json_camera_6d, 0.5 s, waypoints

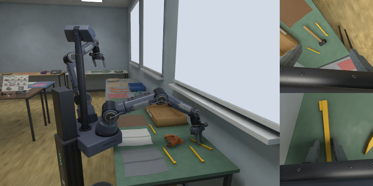R 446 359 1256, 25 96 11, -79 27 -56, 30. L -397 -271 1689, 14 87 47, -87 -12 48, 110. Base. Camera 688, 0 -97 -25
{"right": {"position": [0.446, 0.359, 1.256], "rotation": [0.566, -0.047, -0.823, -0.787, 0.267, -0.556], "gripper": 0.030}, "left": {"position": [-0.397, -0.271, 1.689], "rotation": [-0.475, 0.475, -0.741, -0.869, -0.122, 0.479], "gripper": 0.110}, "base": [0.000, 0.000, 0.000]}

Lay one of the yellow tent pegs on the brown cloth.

{"right": {"position": [0.446, 0.370, 1.258], "rotation": [0.566, -0.047, -0.823, -0.787, 0.267, -0.556], "gripper": 0.030}, "left": {"position": [-0.397, -0.271, 1.689], "rotation": [-0.475, 0.475, -0.741, -0.869, -0.122, 0.479], "gripper": 0.110}, "base": [0.000, 0.000, 0.000]}
